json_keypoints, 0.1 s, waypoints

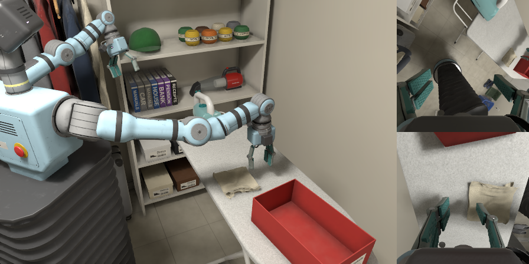R 396 -606 970, 3 -4 -100, -70 72 -5, 58. L 519 17 1186, -8 -34 -94, -12 -93 35, 120. Camera -481 -766 1624, 78 36 -52, 40 -92 -3
{"right": {"points": [392.8, -600.9, 1090.2, 423.6, -633.6, 972.3, 369.2, -577.8, 968.4]}, "left": {"points": [529.1, 58.4, 1297.8, 510.8, -47.9, 1210.2, 527.9, 82.0, 1160.9]}}

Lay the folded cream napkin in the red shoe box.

{"right": {"points": [393.2, -596.3, 1085.7, 424.1, -628.9, 967.8, 369.3, -573.5, 963.9]}, "left": {"points": [529.2, 57.0, 1297.1, 511.3, -48.7, 1208.7, 528.3, 81.6, 1160.4]}}
